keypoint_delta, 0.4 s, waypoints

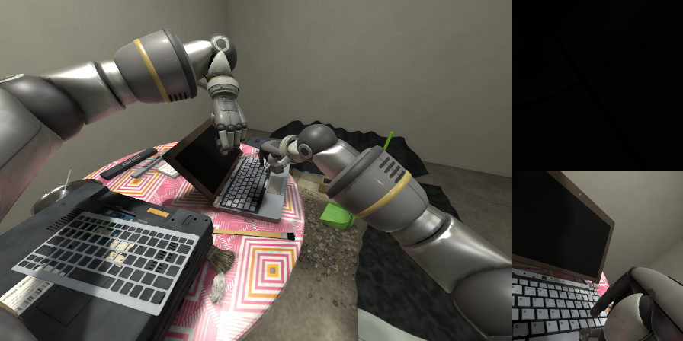R 27 303 407, -16 96 24, -53 -29 80, 7, tips 13 25 105, 13 53 106, 6 37 62, -8 34 55, -18 33 50. L -77 202 328, -15 99 -6, -39 0 92, 5, tips 14 -27 90, 15 -52 91, 5 -36 63, -8 -33 56, -17 -33 50. Camera 387, 0 61 79, 100 0 0

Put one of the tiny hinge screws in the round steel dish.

R500500500498499504503502497t500501500i500500500m500500500l500500500 L520535514499500515487499503t500501500i500500500m500500500r500500500l500500499
